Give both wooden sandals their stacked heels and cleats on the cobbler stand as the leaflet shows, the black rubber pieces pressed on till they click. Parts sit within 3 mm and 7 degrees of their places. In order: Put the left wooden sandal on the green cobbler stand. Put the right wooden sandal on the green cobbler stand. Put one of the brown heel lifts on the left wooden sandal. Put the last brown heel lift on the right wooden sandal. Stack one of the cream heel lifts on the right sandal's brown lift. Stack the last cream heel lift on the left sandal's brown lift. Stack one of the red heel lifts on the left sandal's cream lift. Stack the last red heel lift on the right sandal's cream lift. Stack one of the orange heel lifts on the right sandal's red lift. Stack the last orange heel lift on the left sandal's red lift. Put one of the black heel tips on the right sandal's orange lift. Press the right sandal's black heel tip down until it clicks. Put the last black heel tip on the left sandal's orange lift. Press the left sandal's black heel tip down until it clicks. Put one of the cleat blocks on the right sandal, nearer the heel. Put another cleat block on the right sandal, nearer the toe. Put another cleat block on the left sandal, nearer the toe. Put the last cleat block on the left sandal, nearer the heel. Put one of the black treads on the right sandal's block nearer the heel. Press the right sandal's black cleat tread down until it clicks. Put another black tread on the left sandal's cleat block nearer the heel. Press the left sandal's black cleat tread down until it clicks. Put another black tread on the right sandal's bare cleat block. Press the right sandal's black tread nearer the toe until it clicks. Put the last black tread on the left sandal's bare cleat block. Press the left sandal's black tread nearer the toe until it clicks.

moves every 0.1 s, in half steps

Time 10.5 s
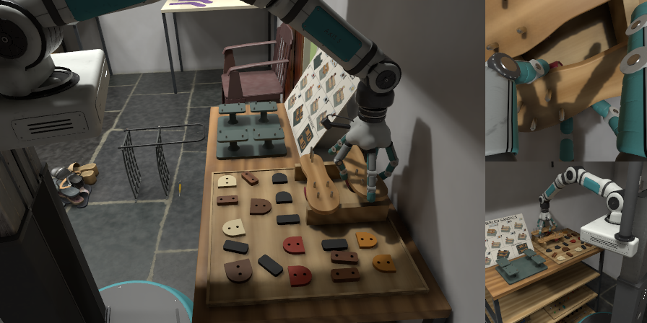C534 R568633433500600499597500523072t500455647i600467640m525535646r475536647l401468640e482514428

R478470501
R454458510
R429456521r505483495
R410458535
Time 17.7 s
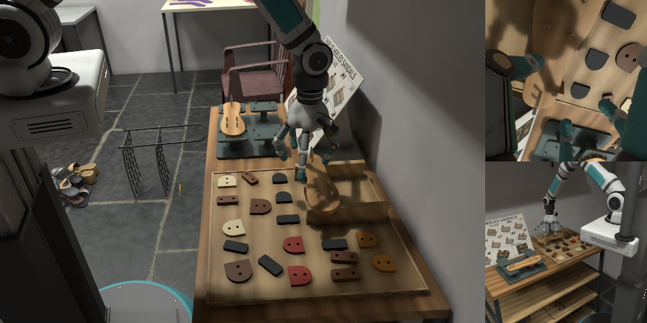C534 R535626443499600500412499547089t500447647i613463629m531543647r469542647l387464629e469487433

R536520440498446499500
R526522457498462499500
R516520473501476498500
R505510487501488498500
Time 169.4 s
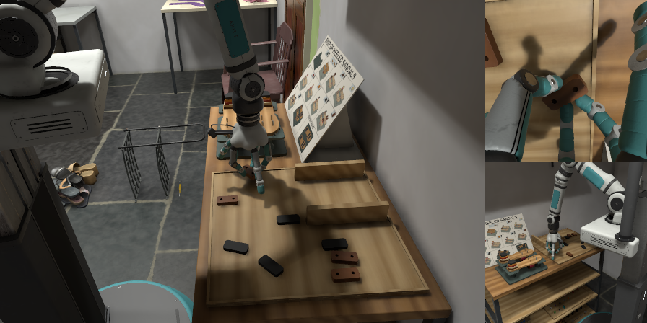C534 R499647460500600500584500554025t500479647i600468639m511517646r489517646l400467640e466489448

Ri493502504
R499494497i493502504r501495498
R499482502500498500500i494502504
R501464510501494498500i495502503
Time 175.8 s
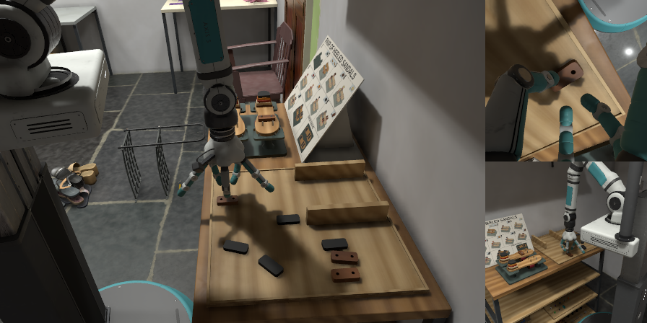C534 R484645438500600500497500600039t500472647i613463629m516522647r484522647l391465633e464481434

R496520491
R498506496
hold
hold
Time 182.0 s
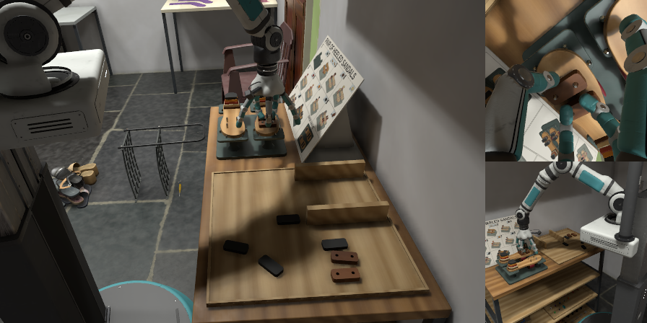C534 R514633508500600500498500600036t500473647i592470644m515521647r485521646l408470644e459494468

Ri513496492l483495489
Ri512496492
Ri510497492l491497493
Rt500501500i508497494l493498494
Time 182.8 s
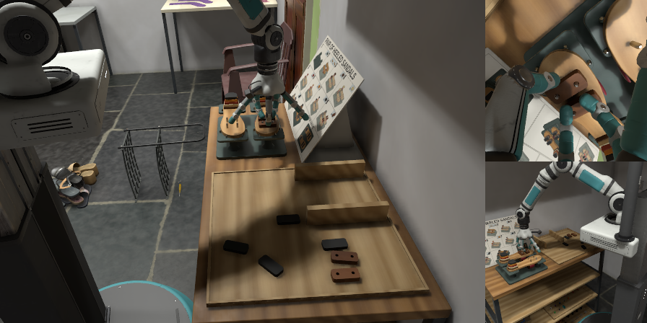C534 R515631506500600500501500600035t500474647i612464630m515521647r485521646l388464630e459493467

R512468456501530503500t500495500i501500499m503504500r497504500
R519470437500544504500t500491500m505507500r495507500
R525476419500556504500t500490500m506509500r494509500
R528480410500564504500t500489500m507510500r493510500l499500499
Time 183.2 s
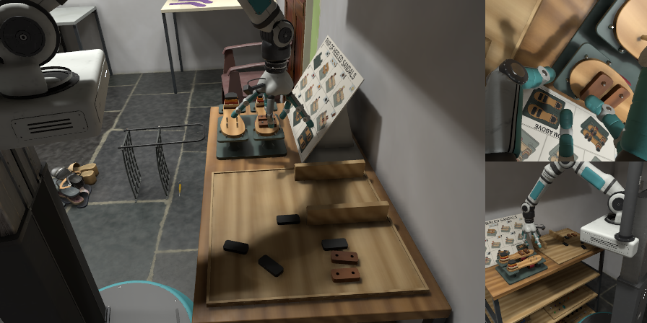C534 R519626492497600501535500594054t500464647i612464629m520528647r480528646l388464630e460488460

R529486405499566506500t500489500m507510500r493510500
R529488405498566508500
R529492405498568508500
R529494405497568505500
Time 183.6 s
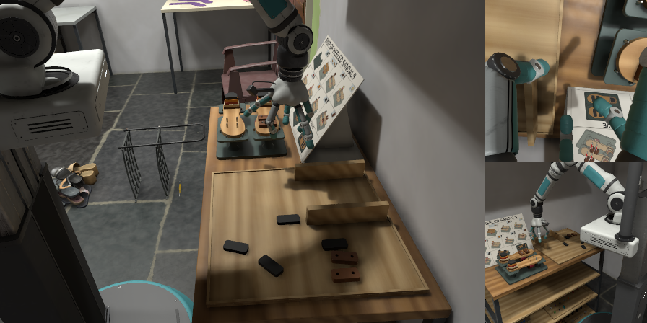C534 R525624472493600502576504565073t500455647i613464629m526536647r474536646l387464629e464486449

R530496404496566507500
R529498405496566507500
R529502405494566506500
R529502405493566508500
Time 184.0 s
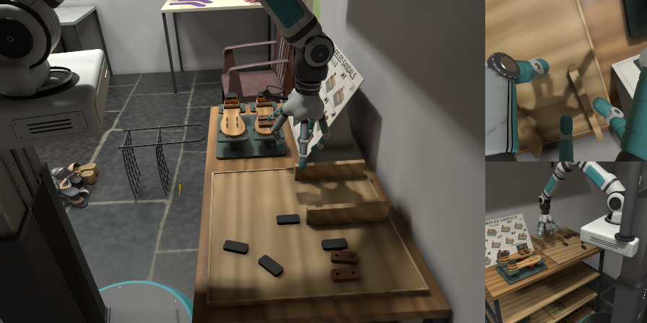C534 R531624452489599504597510521074t500455647i613464629m526537647r474537646l387464629e468487438

R529504405493566508500
R529506405493566508500
R530506406490566508500
R529508405490566508500
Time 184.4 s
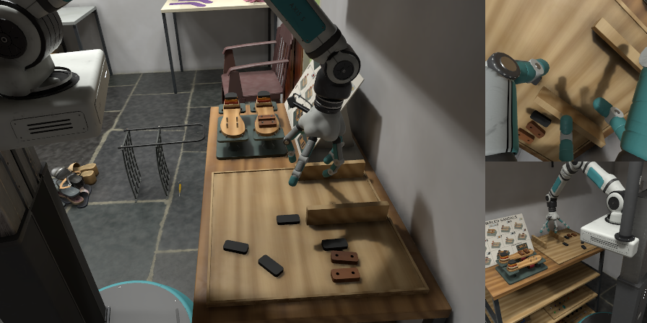C534 R537625432484599505594516471074t500455647i613464629m526537647r474537646l387464629e473492427

R529512405490566508500
R529514405490564508500
R529516408489564507500
R529520408489564507500
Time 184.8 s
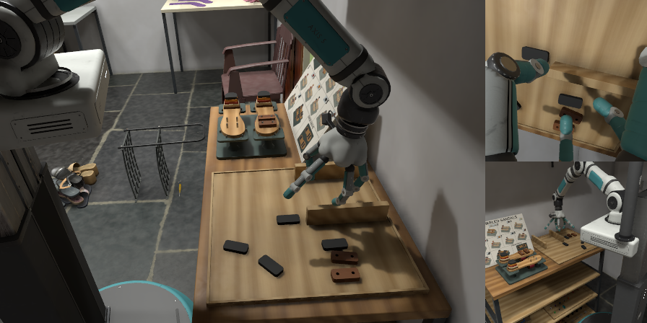C534 R543628415481598506573518434074t500455647i613464629m526537647r474537646l387464629e477501417

R526526409488564509500
R525532410486562508500
R524542421487556506500
R520548435490546506500
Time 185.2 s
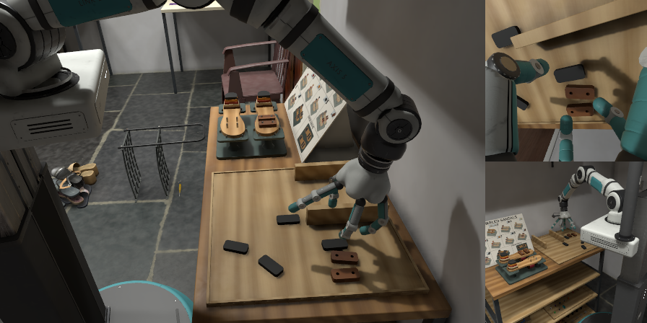C534 R548636396478597507534514407074t500455647i613464629m526537647r474537646l387464629e481515407

R512546461493528503500
R503538483497512501500
R498520499
hold
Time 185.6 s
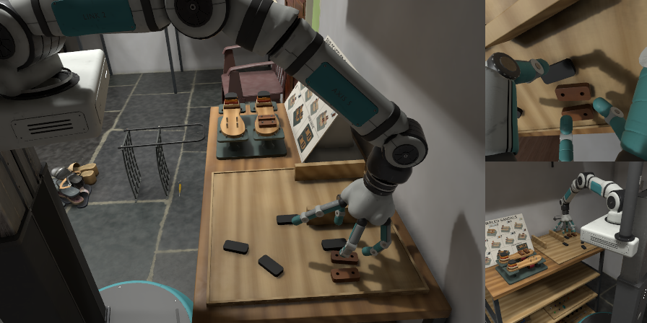C534 R550644390476597508521513403074t500455647i613464629m526537647r474537646l387464629e482525404

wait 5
R499498502
hold
hold
R497498501
hold
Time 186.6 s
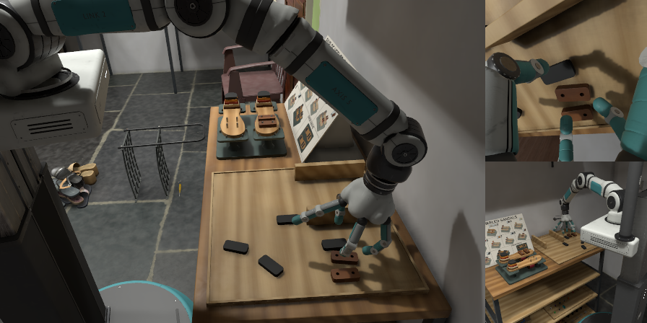C534 R550644391477597507522512403074t500455647i613464629m526537647r474537646l387464629e482525404

R497506501
R497520501
R497528501
R497526501
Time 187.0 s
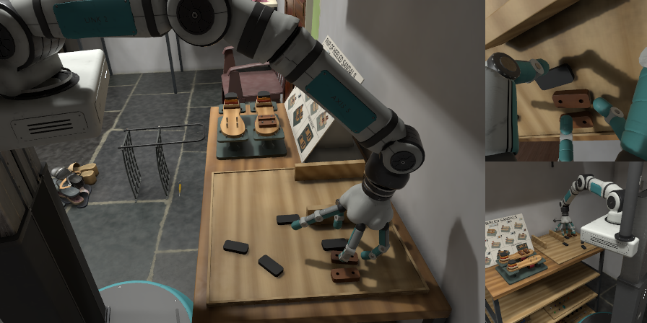C534 R550648391476597507522513403074t500455647i613464629m526537647r474537646l387464629e483528404

R492516502
R480506502
R470500503
R465498505
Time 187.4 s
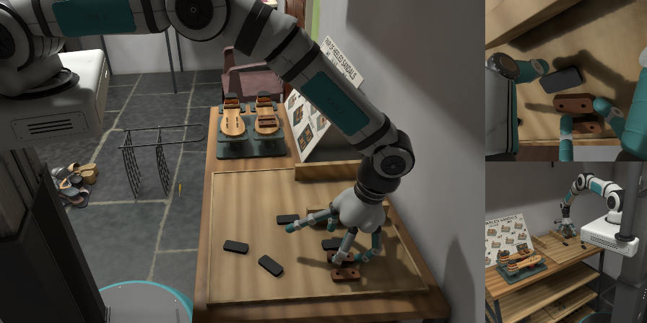C534 R546650392477597507522512403074t500455647i613464629m526536647r474537646l387464629e483526404

R464498506
R465496505
R465498505
R463498504
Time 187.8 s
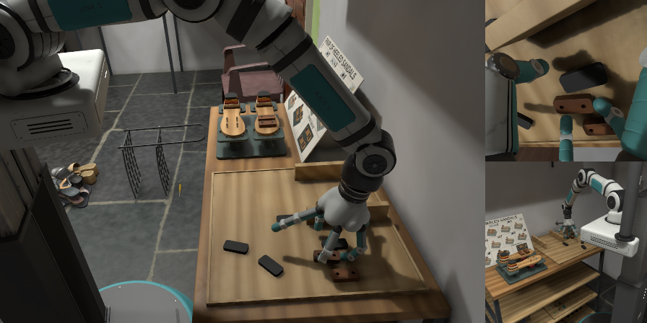C534 R539650393477597507522512403074t500455647i613464629m526537647r474537646l387464629e481519404

R465498505
R467498504
R477492503
R488480500
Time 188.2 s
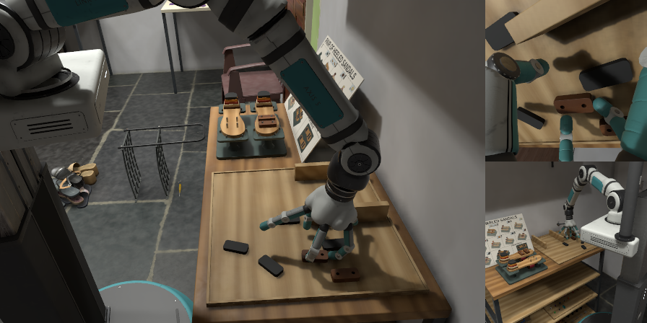C534 R533649393477597507522512403074t500455647i613464629m526537647r474537646l387464629e480514404

R498470499
R500468500
R500476500
R497488501
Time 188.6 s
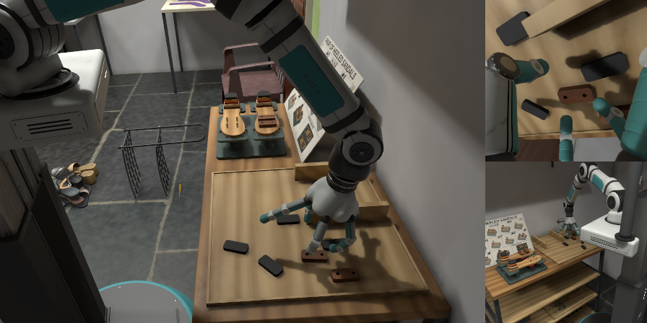C534 R533644393477597507522512403074t500455647i613464629m526537647r474537646l387464629e479510404

hold
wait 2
R498492499498502499500t500504500m498497500r502497500
R498488496498504496500t500507500m496494500r504494500
R497488493497508493500t500510500m494492500r506492500
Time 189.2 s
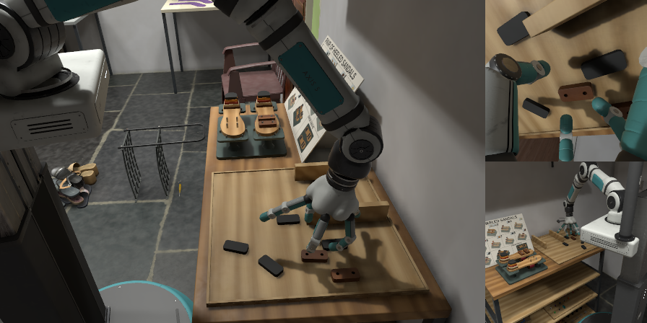C534 R533643393478597507520511403068t500458647i613464629m525534647r475534646l387464629e478508404

R494492490494514490500t500511500m494491500r506491500
R495494485492520486500t500511500m493491500r507491500
R492496482491522483500t500506498i499500501m497495498r503495498l502500502
R492502482491524483500t500501500i500499500m500499500r500499500l501500500
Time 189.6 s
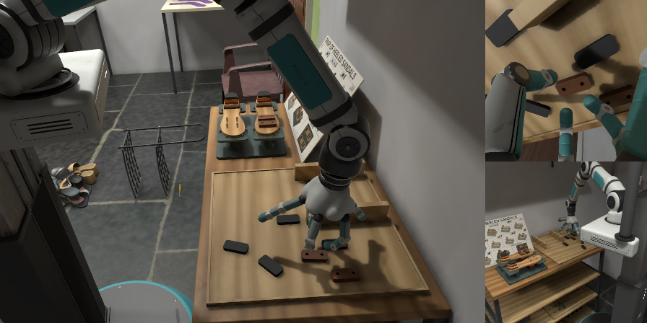C534 R533642390488599504508505400043t500471646i613464629m518524646r482525646l387464629e476502403

R494506483493522484500t500501500m499499500r501499500
R495512485495518485500t500504499i500500501m498498499r502498499l501500500
R494514490496516488500t500513494i496502504m493490495r507490495l502500502
R494514494498510492500t500500501i500501500m499499501r501499501l499500500
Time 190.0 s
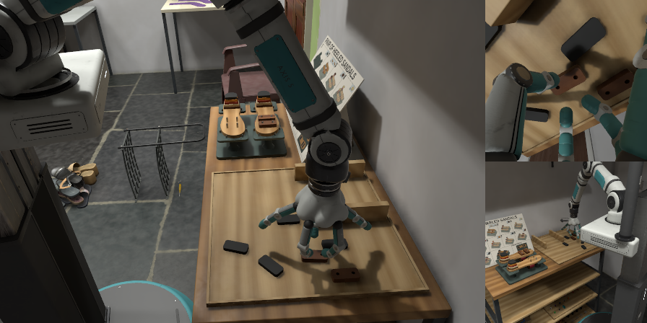C534 R532644387497600501495501400040t500474645i613463629m517523645r483523645l389464630e474500402

R497510498t500501500m500499500r500499500l499500500
R498506499t500505498i499500500m497496498r503496498l504501503
Rt500497501i504498496m501502501r499502501l499500499
Ri502499498
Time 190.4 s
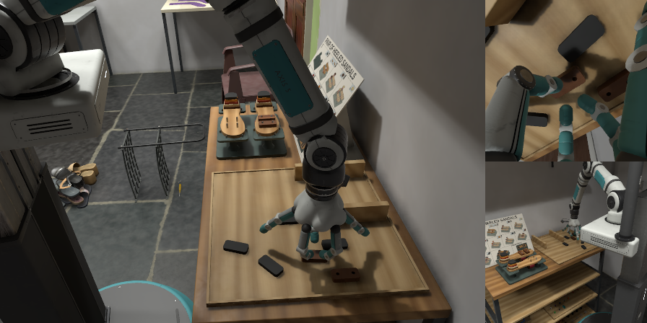C534 R532646386500600500492500400028t500479643i608465634m513518644r487518644l390464632e474501402

Rt500493503i505498495r497504503
R498500499
R498512499
R497526501t500501500m500499500r501499500
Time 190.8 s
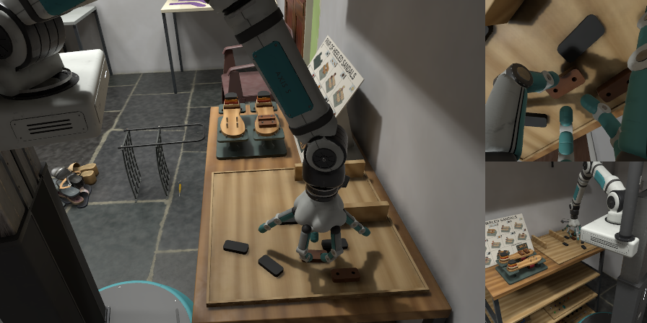C534 R532647386500600500492500400039t500473646i610464632m516522646r484522647l387464629e475502402

R497528501t500504500i503499497m498497500r503496500
R497522501
R498510499t500504500m498497500r503496500
Rt500504500m497497500r503496500
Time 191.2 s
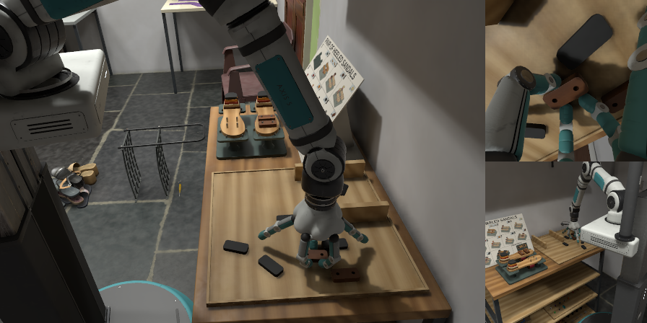C534 R532652386500600500492500400032t500476646i610464632m515520646r486519647l387464629e476505401

Rt500504500m497497500r503496500
Rt500499500m497496500r502497500
Rt500501500m500499500r501498499
R499498502500502500500t500505497i502500498m499498498r502496497l502500502
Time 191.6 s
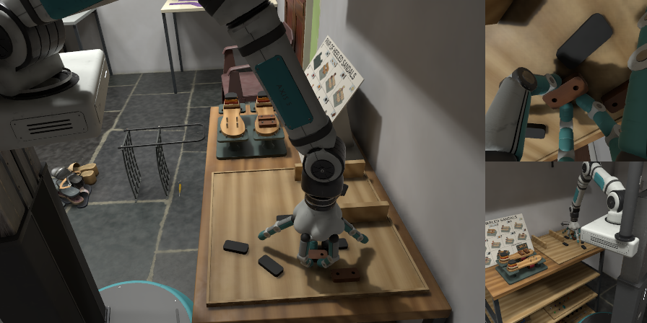C534 R532652386500600500492500400027t500477647i610464632m512517647r488517647l387464629e476505401

R499490502t500509496i498501502m498497497r503495496l506502505
R498482499i495502504r503495497
R498474499t500507497i494502505m499496498l506502505
R498470499i494502504m499496499l506502505
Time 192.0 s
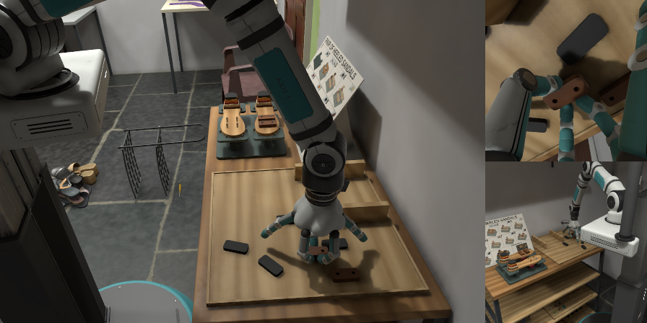C534 R532649386500600500492500400025t500479646i604466637m512517646r489517646l393466634e475503401

R499480502i494502504r502494498l506502505
R497492501l506502504
Ri494502504l506502504
Ri494502504l507502504
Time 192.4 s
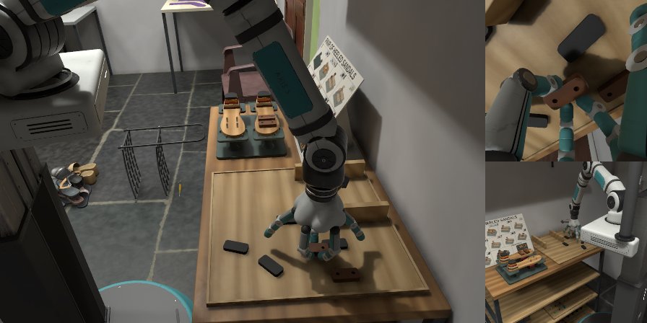C534 R532647386500600500492500400025t500479646i599468640m512517646r489517647l400468639e475501402

R497496501l507502504
R497484505l507502504
R494468515r501494497l506502503
R484456539500498500500
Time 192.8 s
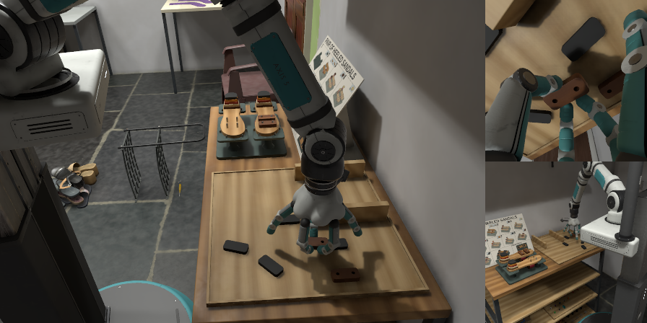C534 R531643389500600500492500400025t500479646i594470643m512517646r489517646l409470644e473499403

R471450564
R463452590500498500500
R457460603500496500500
R453468610
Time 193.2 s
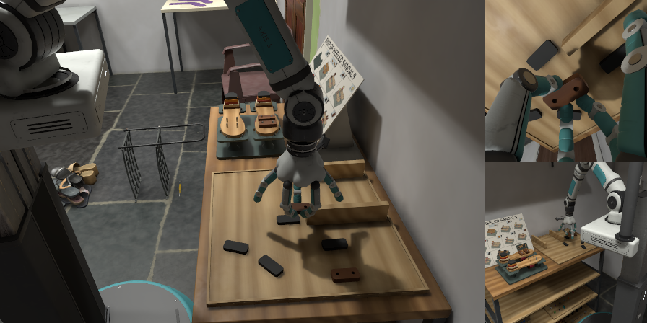C534 R524634408500600500494500400025t500479646i594470643m512517646r488516646l410471645e468487413

R452472611500496500500
R454476612
R454478612502498501500
R452482611502496501500
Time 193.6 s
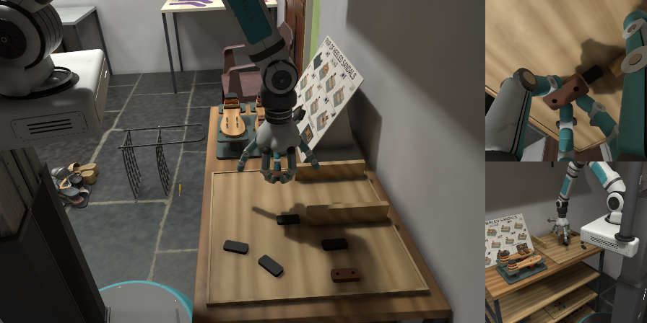C534 R516629430501600500496500400025t500479646i594470643m512517646r488516646l410471645e463479427

R452484611
R452486611502498501500
R454488612502496501500m500495498r501494498l501500501
R454490612
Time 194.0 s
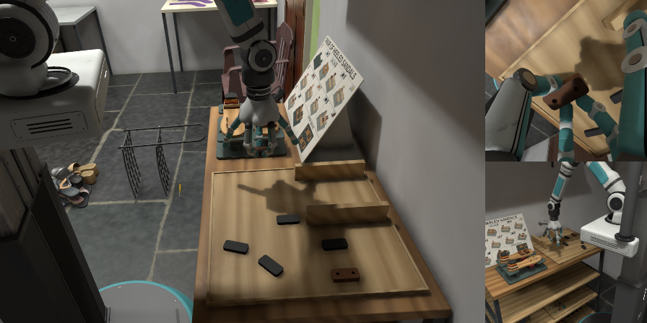C534 R506627454500600500498500400025t500479646i594470643m512517646r488516646l410471645e457475440

R452492611502496501500
R453494610
R455496611502498501500
R454498612502496501500
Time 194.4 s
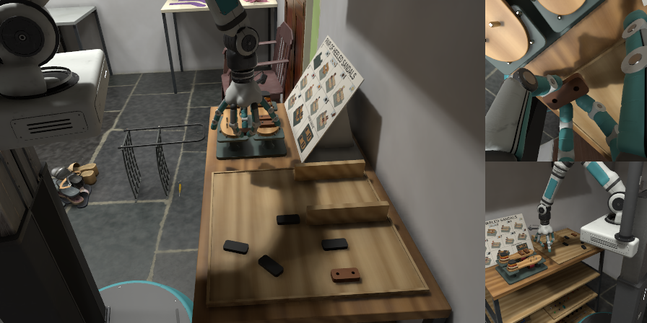C534 R495626482500600499501499400025t500479646i594470643m512517646r488516646l411471645e451475453

R453502610
R457506600502498501500
R465508586502498501500
R475512562
